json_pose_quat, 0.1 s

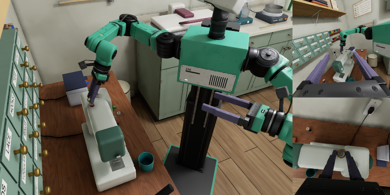R 338 -452 327, 31 -30 -90, -69 -73 1, 31. L 416 51 529, -24 -97 -7, -95 25 -17, 80. Camera 919 54 928, -71 -30 -64, -38 92 0
{"right": {"position": [0.338, -0.452, 0.327], "rotation": [0.085, 0.906, -0.360, 0.206], "gripper": 0.031}, "left": {"position": [0.416, 0.051, 0.529], "rotation": [0.499, 0.399, -0.613, 0.465], "gripper": 0.080}}

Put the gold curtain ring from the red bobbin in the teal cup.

{"right": {"position": [0.337, -0.452, 0.332], "rotation": [0.085, 0.905, -0.361, 0.207], "gripper": 0.025}, "left": {"rotation": [0.498, 0.399, -0.613, 0.466]}}
